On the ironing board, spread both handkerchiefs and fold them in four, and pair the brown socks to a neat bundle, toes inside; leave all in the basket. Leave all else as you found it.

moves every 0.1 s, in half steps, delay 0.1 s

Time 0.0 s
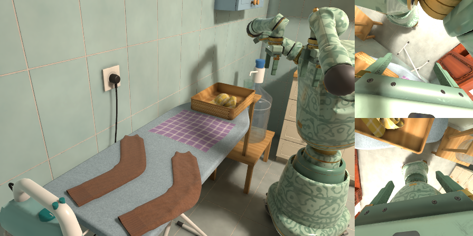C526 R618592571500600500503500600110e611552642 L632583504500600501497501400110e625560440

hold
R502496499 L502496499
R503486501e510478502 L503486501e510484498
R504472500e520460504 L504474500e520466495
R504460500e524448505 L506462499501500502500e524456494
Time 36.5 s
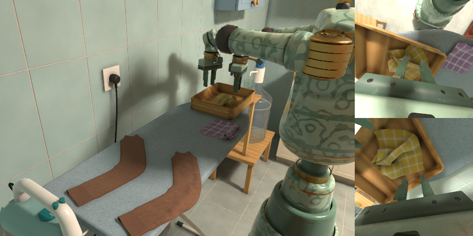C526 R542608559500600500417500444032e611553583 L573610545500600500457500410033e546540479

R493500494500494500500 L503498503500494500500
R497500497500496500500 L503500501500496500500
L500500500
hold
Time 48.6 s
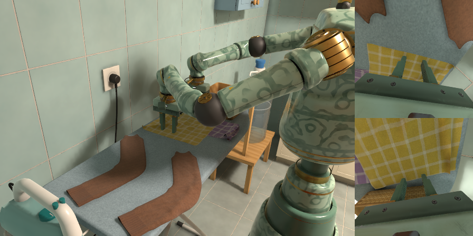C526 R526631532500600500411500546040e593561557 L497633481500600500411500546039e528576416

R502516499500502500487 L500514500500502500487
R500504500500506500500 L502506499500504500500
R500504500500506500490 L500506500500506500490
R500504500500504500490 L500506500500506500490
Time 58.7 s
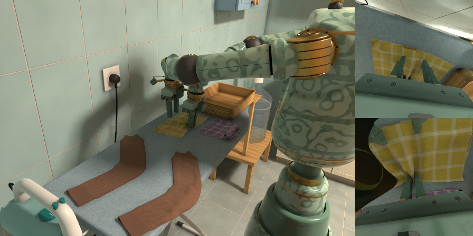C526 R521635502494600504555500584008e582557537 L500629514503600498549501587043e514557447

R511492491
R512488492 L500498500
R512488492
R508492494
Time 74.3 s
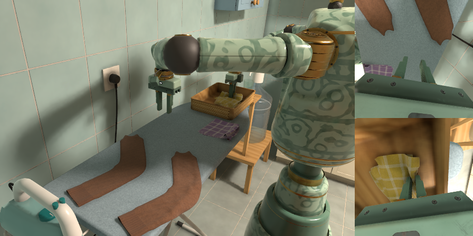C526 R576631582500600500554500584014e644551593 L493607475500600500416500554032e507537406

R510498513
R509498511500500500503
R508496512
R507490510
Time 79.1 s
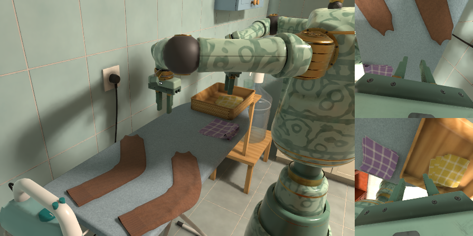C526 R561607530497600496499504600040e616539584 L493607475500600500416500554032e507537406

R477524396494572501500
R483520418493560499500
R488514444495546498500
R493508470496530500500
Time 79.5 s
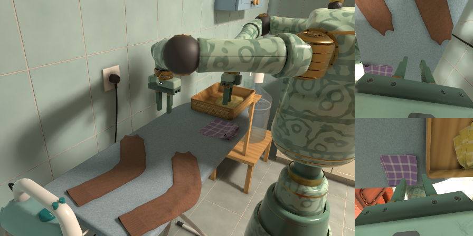C526 R556611510496600494545507589040e601538573 L493607475500600500416500554032e507537406

R496502486498514501500
R500500496
hold
R500500500498500501500
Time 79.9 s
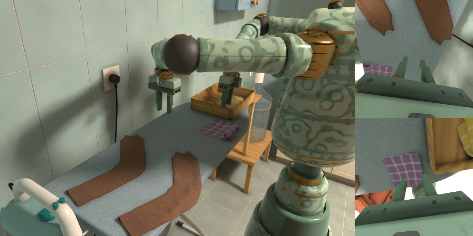C526 R556612508496600493554508584040e598538570 L493607475500600500416500554032e507537406

hold
R502498505
R507490539502500499500
R511482574504500498497
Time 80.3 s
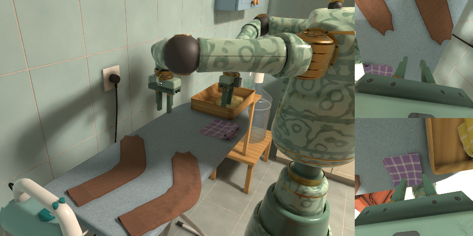C526 R556612509495600493554509584040e598538570 L493607475500600500416500554032e507537406

R513480593
R512484595504500498500
R506488596
R500494597503500497497
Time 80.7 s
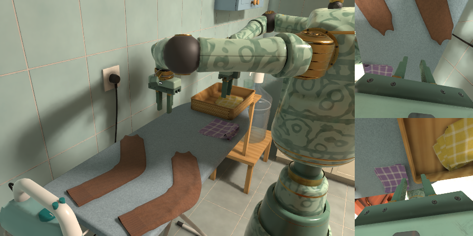C526 R558608528496600495554507584037e609535580 L493607475500600500416500554032e507537406

R495500596503500497500
R493504595504500498500
R491508596505500498500
R490514594505500498497
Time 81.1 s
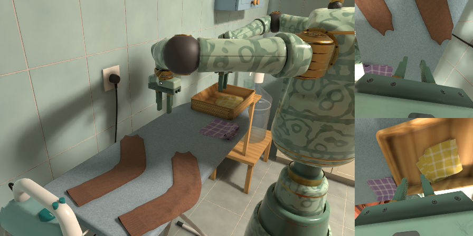C526 R556608549498600496554504584034e619536586 L493607475500600500416500554032e507537406

R489530586
R490544575504500498500
R494544549
R495536524504500500500
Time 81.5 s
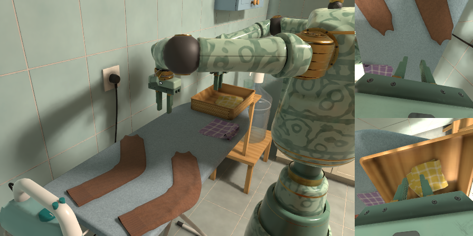C526 R554615567500600498554502584031e622541587 L493607475500600500416500554032e507537406

R497524508
R499514503502500499500
hold
hold
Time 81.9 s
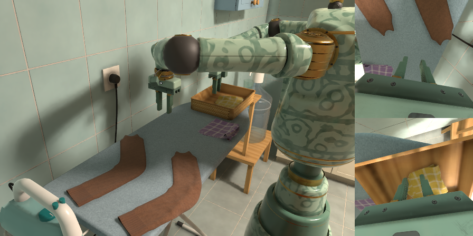C526 R553620569500600500554500584031e621544587 L493607475500600500416500554032e507537406

hold
R501520497500490500483
R500542496500478500469
R500550496500474500500
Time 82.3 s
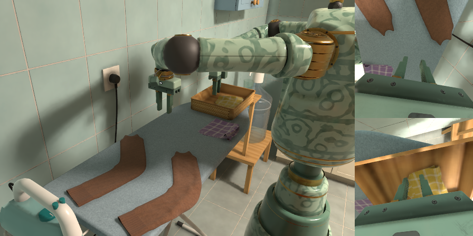C526 R553623568500600500550500587014e621545586 L493607475500600500416500554032e507537406

R498542496501474502500
R500532496501472502500
R501524497500474500500
R502518499500484500500
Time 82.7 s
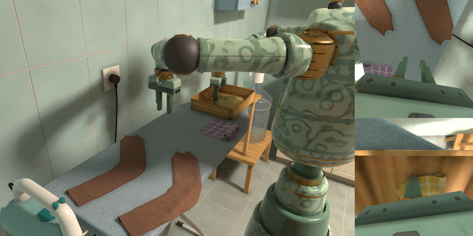C526 R553632568500600500532500595000e620552585 L493607475500600500416500554032e507537406

R501514497
R498506490
R496504482
R495504478
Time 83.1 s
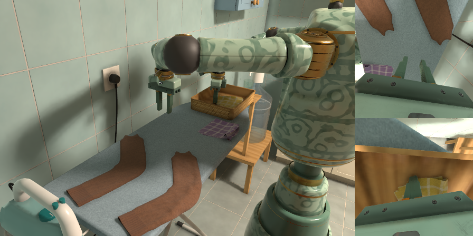C526 R553634566500600500527500596000e619553584 L493607475500600500416500554032e507537406

R496504476
R496504476
R496504476
R496504476
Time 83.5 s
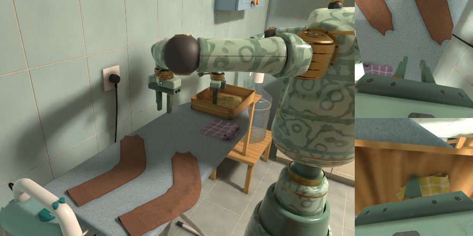C526 R551634562500600500527500596000e617554583 L493607475500600500416500554032e507537406

R496498477500502500500
R494474487500510500500
R495448498500518500530
R495440504500520500500
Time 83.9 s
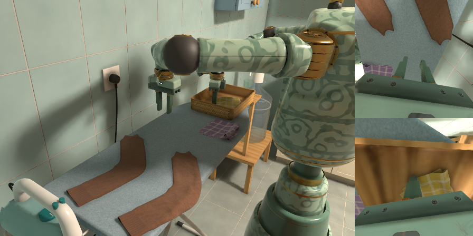C526 R550630559500600500532500595000e615552582 L493607475500600500416500554032e507537406

R496448506500518500500
R496464502498512501500
R498480501500506500500
R500490500500502500500
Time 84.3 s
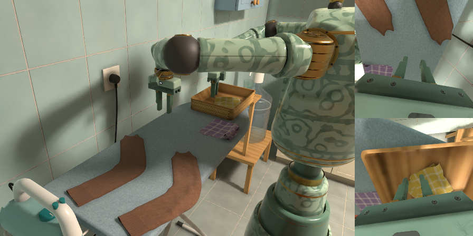C526 R549621559500600500542500591030e616546584 L493607475500600500416500554032e507537406

hold
hold
hold
R505512491500486500500
R508524483500470500497
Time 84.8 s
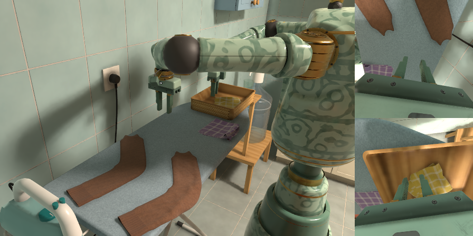C526 R549620559500600500542500591030e616545584 L493607475500600500416500554032e507537406

R509530481500462500500
R507530486500464500500
R506532489500464500500
R506530493500464500500
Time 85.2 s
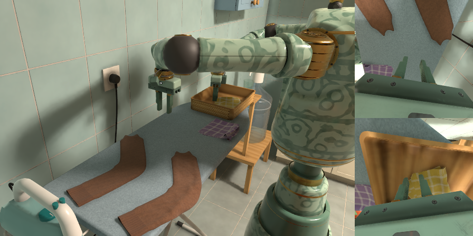C526 R551626556500600500519500598027e616550583 L493607475500600500416500554032e507537406

R503526497500468500500
R501522497500474500500
R502516499500484500500
R502514499
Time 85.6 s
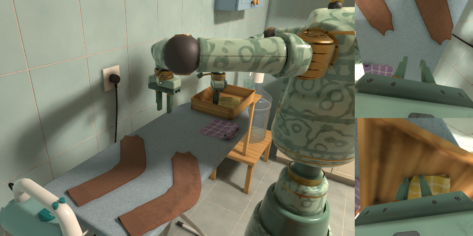C526 R551632555500600500496500600027e615554582 L493607475500600500416500554032e507537406

R500510500
R500506500500504500492
R502506504500506500500
R501506506500506500490
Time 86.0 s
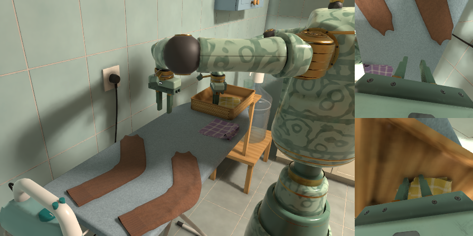C526 R551634555500600500494500600020e615555582 L493607475500600500416500554032e507537406

R501506508
R502506510500504500495
R501506513500506500495
R500504511500506500500
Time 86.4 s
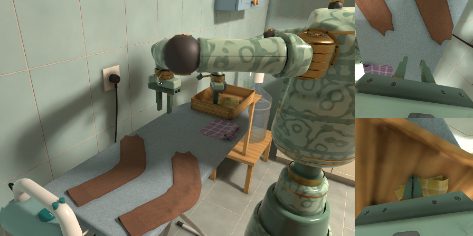C526 R551634556500600500497500600002e616555582 L493607475500600500416500554032e507537406

R501502508
R502498505
R506490504
R507484501
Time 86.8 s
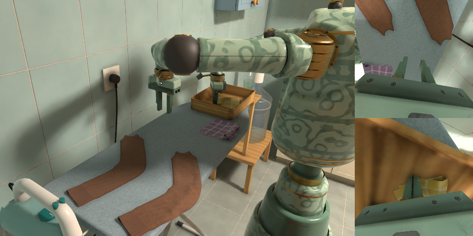C526 R551633558500600500500500600002e616555582 L493607475500600500416500554032e507537406

R507482501
R504486500
hold
R500496500
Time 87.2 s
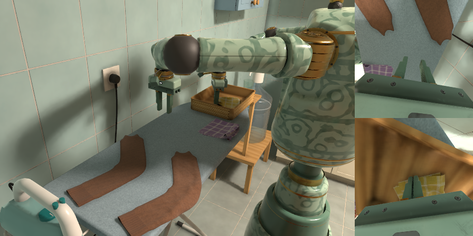C526 R552630558500600500500500600002e617553583 L493607475500600500416500554032e507537406

hold
hold
R508480503
R516460506
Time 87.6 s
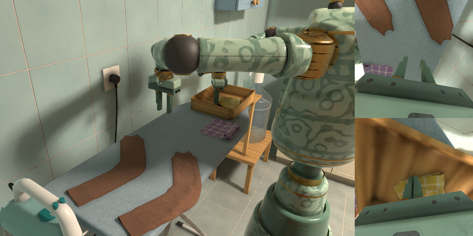C526 R552630558500600500500500600002e617553583 L493607475500600500416500554032e507537406

R524446509
R529444511
R532448512
R529454511
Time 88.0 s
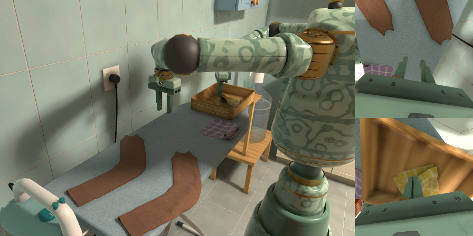C526 R557620560500600500500500600002e623547587 L493607475500600500416500554032e507537406

R522464510
R514476507
R511486504
R508490503
